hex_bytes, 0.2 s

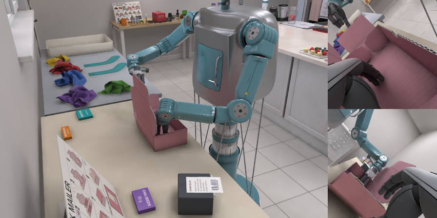R -144 586 1425, 4 82 -57, 28 -55 -79, 51, tips 15 15 125, 21 80 126, 4 81 125. L -35 702 1143, -2 100 0, 39 1 -92, 78, tips 14 0 124, 21 -93 125, 4 -94 125. Base. Camera 718, -1 44 90, 100 3 0

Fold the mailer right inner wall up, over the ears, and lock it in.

7E278994784E72B7837638017E880080080080080080080080080080080080080035A800800800800800800800800800800800800
